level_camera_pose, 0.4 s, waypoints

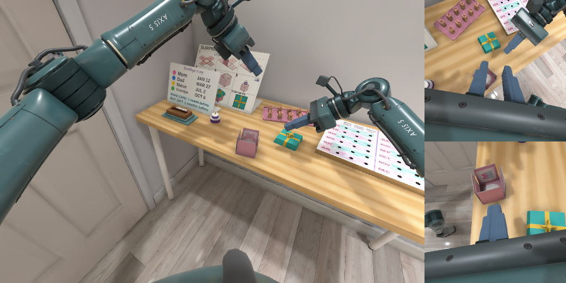R 247 320 461, -68 67 30, 40 -1 92, 0. L 112 146 481, 66 74 16, 22 1 -97, 24. Base. Camera 453, 0 64 77, 100 0 0
R562580365432567530540499592000 L528537370566574516522501403024 B500500500

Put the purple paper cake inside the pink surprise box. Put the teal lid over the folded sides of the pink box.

B540552439
